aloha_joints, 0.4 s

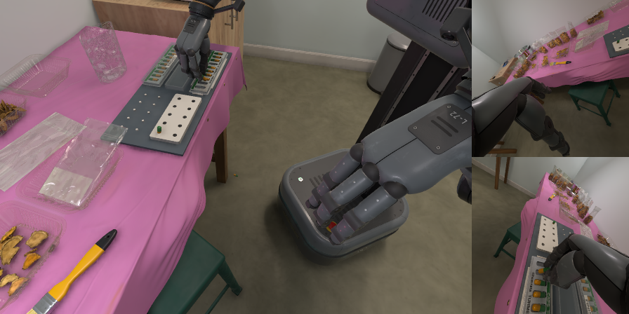R joints 15 81 -33 124 67 -44 14, 508 -254 788, -4 4 -100, 83 56 -2, 3, tips 16 36 124, 24 57 126, 6 54 124, -13 40 63. L joints 10 19 3 144 19 -115 17, 449 274 935, 0 0 -100, -100 0 0, 96, tips 17 13 122, 29 -106 123, 6 -107 125, -18 -107 121. Torso joints 557. Camera 652 367 1206, -24 -58 -78, -93 37 1
[0.179, 0.337, 0.049, 2.509, 0.327, -2.008, 0.299, 1.00, 0.017, 0.013, 0.122, 0.029, -0.106, 0.123, 0.006, -0.107, 0.125, -0.018, -0.107, 0.121, 0.259, 1.407, -0.581, 2.172, 1.166, -0.761, 0.246, 0.03, 0.016, 0.036, 0.124, 0.024, 0.057, 0.126, 0.006, 0.054, 0.124, -0.013, 0.040, 0.063, 0.557]

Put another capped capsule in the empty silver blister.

[0.179, 0.337, 0.050, 2.509, 0.327, -2.008, 0.299, 1.00, 0.017, 0.013, 0.122, 0.029, -0.106, 0.123, 0.006, -0.107, 0.125, -0.018, -0.107, 0.121, 0.266, 1.398, -0.590, 2.165, 1.163, -0.771, 0.244, 0.00, 0.017, 0.040, 0.122, 0.024, 0.052, 0.124, 0.006, 0.055, 0.124, -0.013, 0.040, 0.062, 0.557]
